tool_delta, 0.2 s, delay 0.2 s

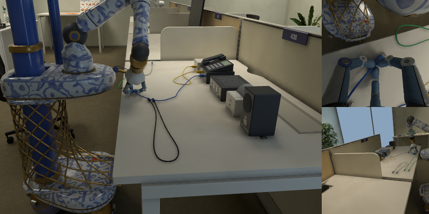R -136 432 1270, -21 85 49, 62 -27 74, 8, tips 0 -9 131, 11 7 131, -11 6 130. Base. Camera 1195, 0 37 93, 100 0 0

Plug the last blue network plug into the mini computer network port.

R510515470498505500492t500504499i496497498m504498499 B500500500
